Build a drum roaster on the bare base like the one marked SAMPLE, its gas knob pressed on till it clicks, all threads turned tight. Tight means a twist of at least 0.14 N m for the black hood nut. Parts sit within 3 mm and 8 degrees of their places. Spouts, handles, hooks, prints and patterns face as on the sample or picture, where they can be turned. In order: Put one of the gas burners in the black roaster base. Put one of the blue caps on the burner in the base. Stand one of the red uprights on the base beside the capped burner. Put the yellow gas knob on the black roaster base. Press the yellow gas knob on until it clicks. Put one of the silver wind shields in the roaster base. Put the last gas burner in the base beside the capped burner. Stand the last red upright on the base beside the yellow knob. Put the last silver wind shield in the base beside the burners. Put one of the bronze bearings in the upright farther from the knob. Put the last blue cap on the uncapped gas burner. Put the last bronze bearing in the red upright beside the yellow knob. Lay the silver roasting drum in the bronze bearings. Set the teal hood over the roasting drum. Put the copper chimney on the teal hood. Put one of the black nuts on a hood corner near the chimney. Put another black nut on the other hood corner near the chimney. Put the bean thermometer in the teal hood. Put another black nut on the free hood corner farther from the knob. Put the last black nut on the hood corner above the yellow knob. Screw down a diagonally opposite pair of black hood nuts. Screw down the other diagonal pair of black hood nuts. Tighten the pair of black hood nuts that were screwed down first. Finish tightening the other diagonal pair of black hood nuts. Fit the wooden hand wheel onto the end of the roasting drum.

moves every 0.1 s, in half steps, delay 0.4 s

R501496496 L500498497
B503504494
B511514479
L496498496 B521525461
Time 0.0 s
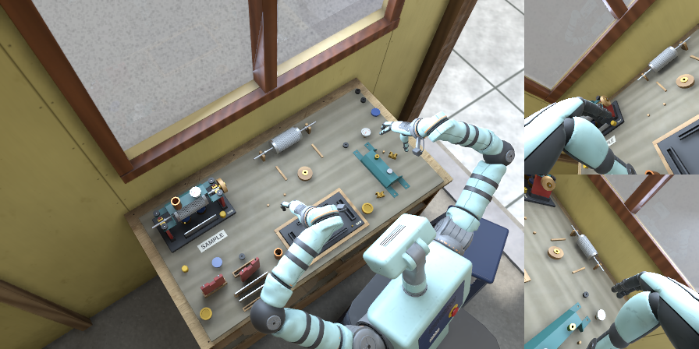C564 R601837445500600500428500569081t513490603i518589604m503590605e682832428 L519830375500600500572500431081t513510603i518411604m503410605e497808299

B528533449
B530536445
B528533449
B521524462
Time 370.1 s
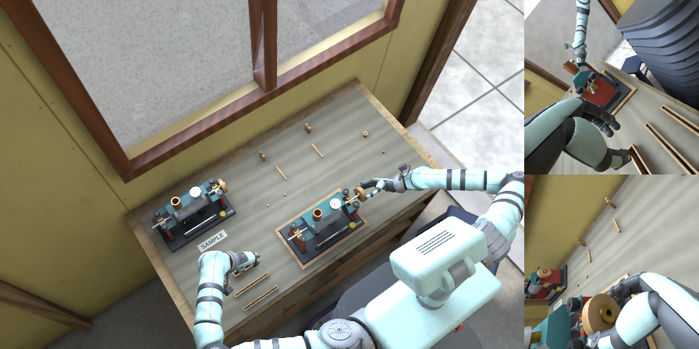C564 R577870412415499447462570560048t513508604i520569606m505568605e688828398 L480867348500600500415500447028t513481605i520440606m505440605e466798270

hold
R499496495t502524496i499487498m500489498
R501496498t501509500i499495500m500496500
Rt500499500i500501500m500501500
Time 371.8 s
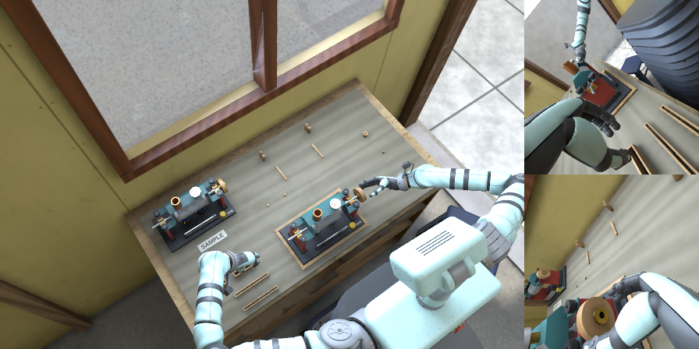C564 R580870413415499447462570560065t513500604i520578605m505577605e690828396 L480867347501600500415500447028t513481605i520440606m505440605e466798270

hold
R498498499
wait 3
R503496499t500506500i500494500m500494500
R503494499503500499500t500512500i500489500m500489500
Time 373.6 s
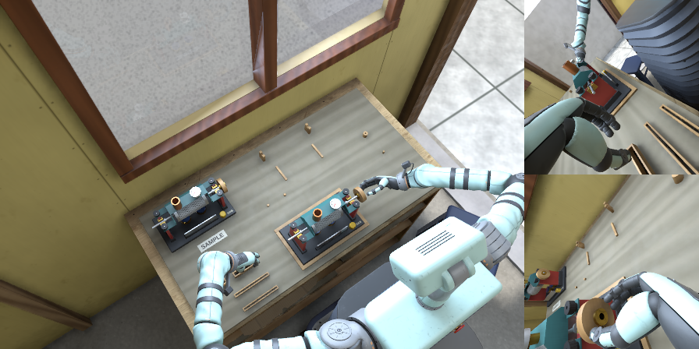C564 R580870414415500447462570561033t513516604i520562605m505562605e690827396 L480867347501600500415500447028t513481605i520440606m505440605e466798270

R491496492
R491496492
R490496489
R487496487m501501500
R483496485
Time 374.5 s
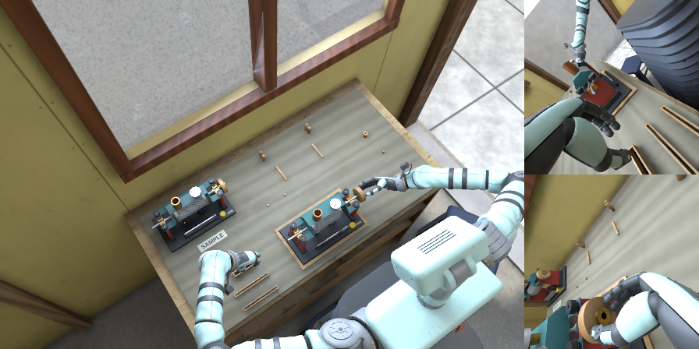C564 R578870413415500447462570561032t513517605i520561605m505561605e689827398 L480867348500600500415500447028t513481605i520440606m505440605e466798270

R481498484
R483496485
R486498485m500502501
hold
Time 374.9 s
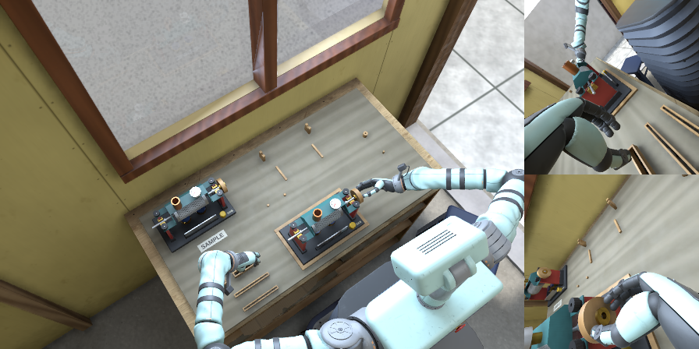C564 R576870411415500447462570561032t513517605i520561605m505561605e687827399 L480867348500600500415500447028t513481605i520440606m505440605e466798270

R490496489
R495496492
R499496495t498500500i500501500
R502496497
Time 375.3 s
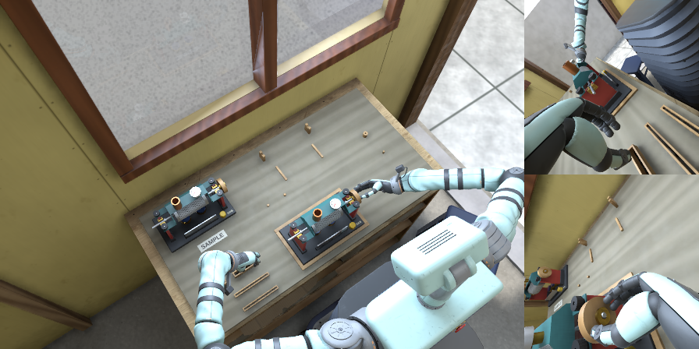C564 R575870410415500448462570561032t513517605i520561606m505561605e686826400 L480867348500600500415500447028t513481605i520440606m505440605e466798270

R506496501
R506496501
R504498500t500499500i500499500
Rt501500500m500499500
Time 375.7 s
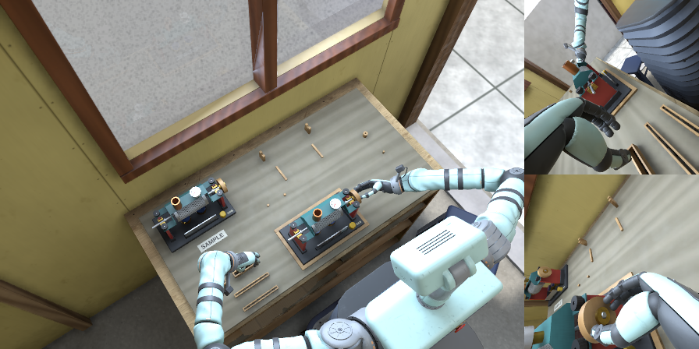C564 R575870410415500447462570561032t513517604i520562606m505562605e686826400 L480867347500600500415500447028t513481605i520440606m505440605e466798270

hold
Rt501500500
R501496498t500495500i500505500m500505500
Rt500489500i500511500m500510500
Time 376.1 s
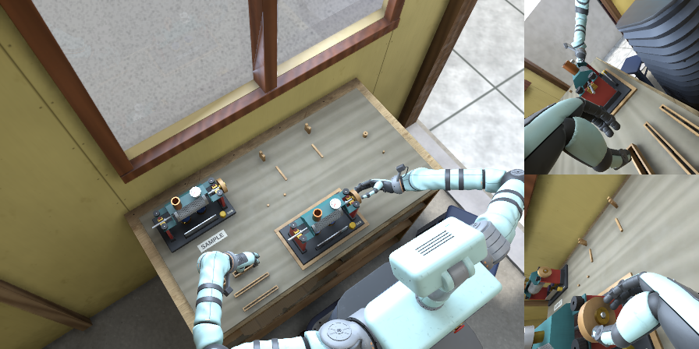C564 R575870411415500447462570561033t512517604i520562606m505563606e687827399 L480867347501600500415501447028t513481605i520440606m505440605e466798270

Rt500485500i500515500m500515500
hold
hold
hold
hold
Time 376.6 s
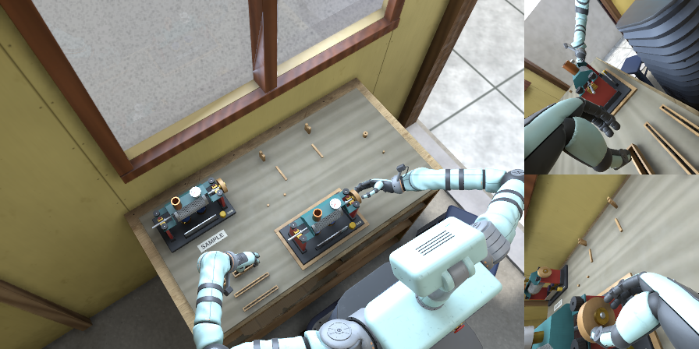C564 R576870411415500447462570561040t512513605i520565606m505566606e687827399 L480867347501600500415500447028t513481605i520440606m505440605e466798270

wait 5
R498498496
R489498491
R486496489
R487496490499500502500
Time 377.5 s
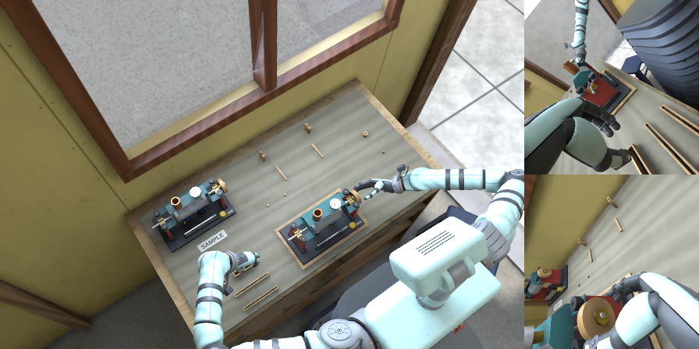C564 R576870411415500447462570561063t512502605i520577606m505577606e687827399 L480867347501600500415500447028t513481605i520440606m505440605e466798270

R491496492
R494498494
hold
R499496497
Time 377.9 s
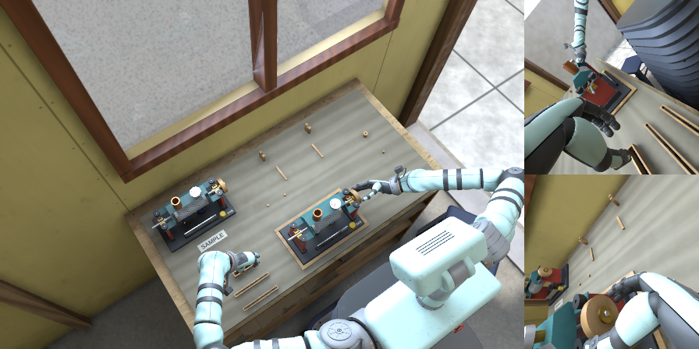C564 R573870409415500447462570561063t512502605i520577606m505577606e686826401 L480867347501600500415500447028t513481605i520440606m505440605e466798270

hold
R501498498
hold
Rt500505500i500497500m500496500
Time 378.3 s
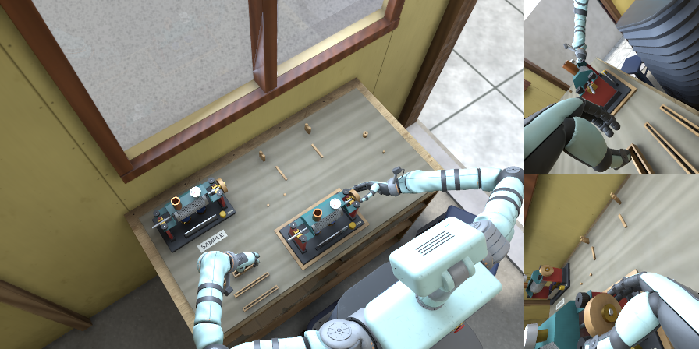C564 R572870408415499447462570560063t512502605i520577606m505577606e685827401 L480867347501600500415500447028t513481605i520440606m505440605e466798270

hold
Rt500505500i500497500m500495500
Rt500505500i500497500m500495500
Rt500504500i500497500m500495500
Rt500504500i500496500m500500499
Rt500499500
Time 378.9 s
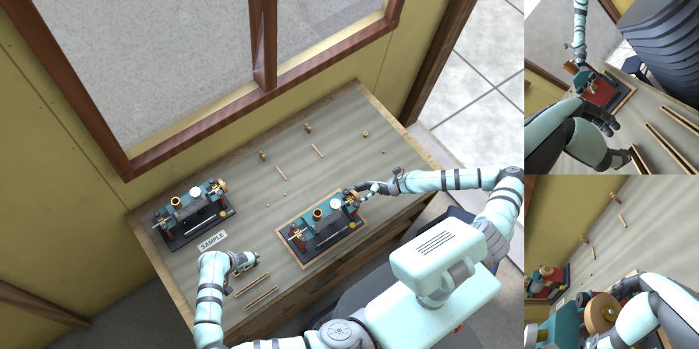C564 R572870408415499447462570560056t513506605i520574606m505574606e684826401 L480867347501600500415500447028t513481605i520440606m505440605e466798270

Rt500503500i500500499m500498499
Rt501511499i499496499m500493499
Rt501519498i499492500m500489499
Rt502521497i499490500m500489499
Rt502522496i499489499m500488498
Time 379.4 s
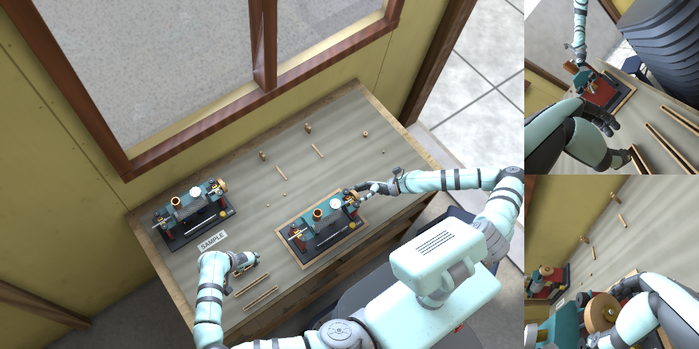C564 R572870408415499447462570560052t512507605i520572606m505573605e684826401 L480867347501600500415500447028t513481605i520440606m505440605e466798270

Ri499489499m500488498
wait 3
R503496499
R505496503
R505496503
hold
hold
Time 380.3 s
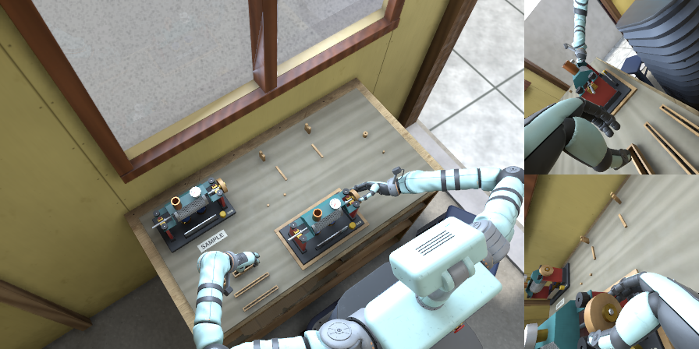C564 R572870408415499447462570560048t513510604i520571605m505571605e684826402 L480867347501600500415500447028t513481605i520440606m505440605e466798270

Rt501516498i500492500m500491499
Rt500505500i500497500m500497500
Rt500499500i500501500m500501500
Rt500499500m500501500
Rt501498500i500502500m500502500
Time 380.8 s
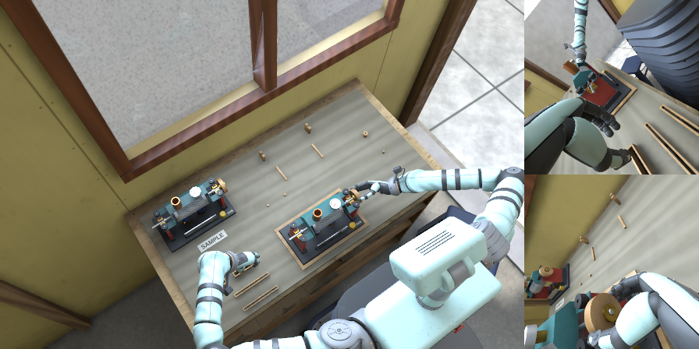C564 R572870409415499447462570560048t513510604i520571605m505571605e685827401 L480867347501600500415500447028t513481605i520440606m505440605e466798270

R501498498t501498500i500502500m500502500
Rt501493500i500506500m500505500
Rt500491500i500508500m500508500
Ri500505500m500506500
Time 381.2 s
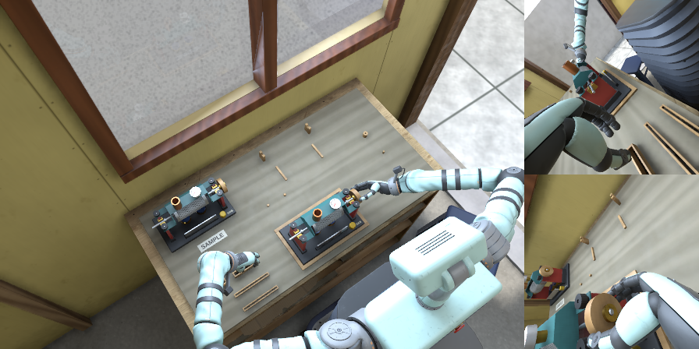C564 R572870409415499447462570560052t512508604i520572605m505573605e685827401 L480867347501600500415500447028t513481605i520440606m505440605e466798270

Rt500496500m500502500
R503496499
R513496505
R523498512
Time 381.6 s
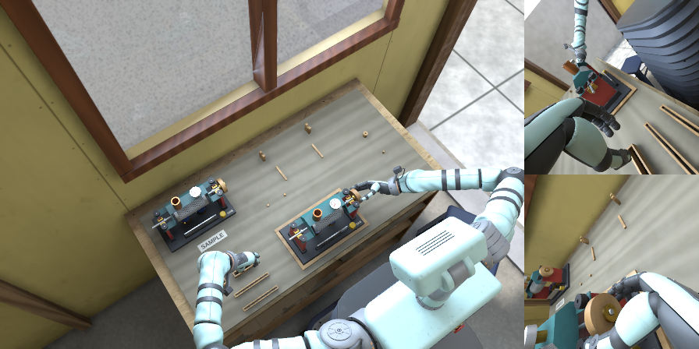C564 R572870409415499447462570560065t513501605i520579605m505579606e685827401 L480867347501600500415500447028t513481605i520440606m505440605e466798270

R538498522
R549496531
R554496534
R551498532
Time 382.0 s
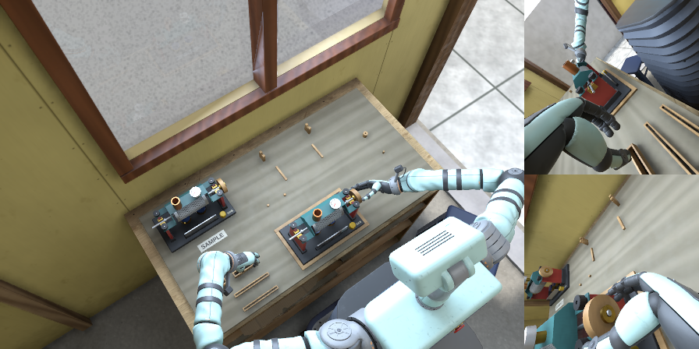C564 R574870410415499447462570560068t513499604i520580605m505580606e686827400 L480867347501600500415501447028t513481605i520440606m505440605e466798270

R538498522
R522496513
R512498507
R506498501e501510494
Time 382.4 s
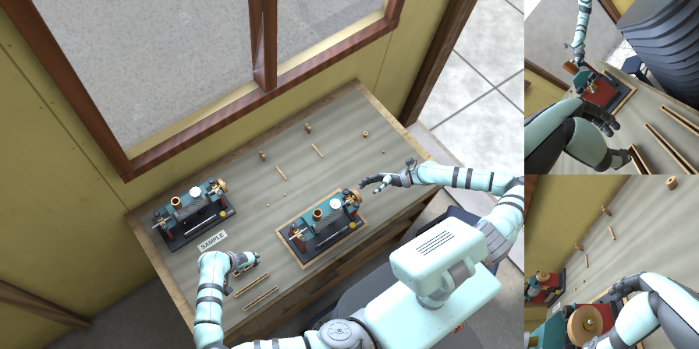C564 R585869417415499447462570560068t513499604i520580605m505580606e692828394 L480867347501600500415501447028t513481605i520440606m505440605e466798270

hold
hold
hold
hold
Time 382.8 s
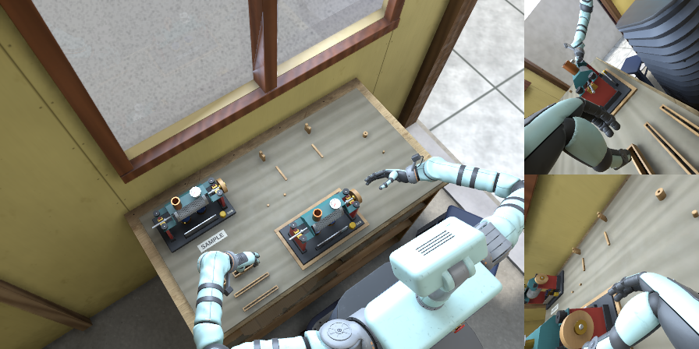C564 R589870420415499447462570560068t513499604i520580605m505580606e694829391 L480867347501600500415500447028t513481605i520440606m505440605e466798270

hold
hold
hold
hold
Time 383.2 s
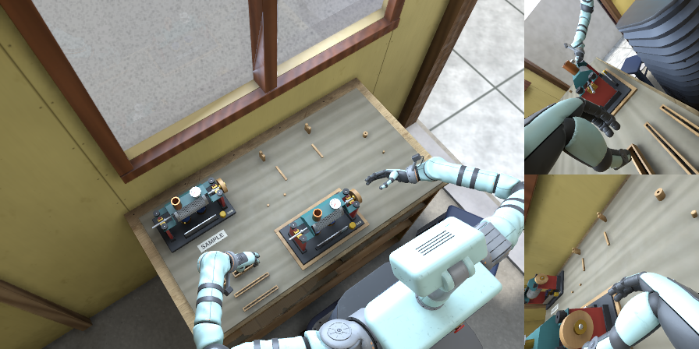C564 R589870420415499447462570560068t513499604i520580605m505580606e694830391 L480867347500600500415500447028t513481605i520440606m505440605e466798270

hold
hold
hold
hold
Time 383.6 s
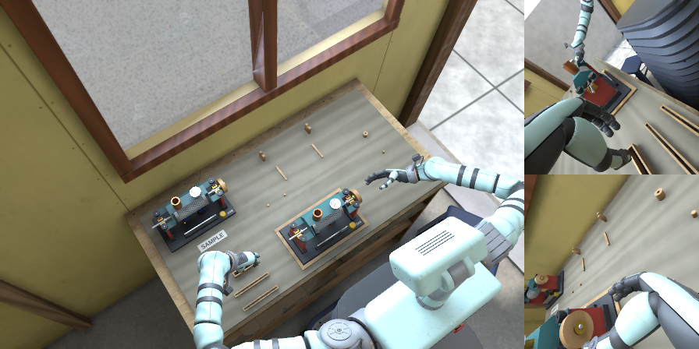C564 R589870420415499447462570560068t513499604i520580605m505580606e694830391 L480867347501600500415500447028t513481605i520440606m505440605e466798270

done
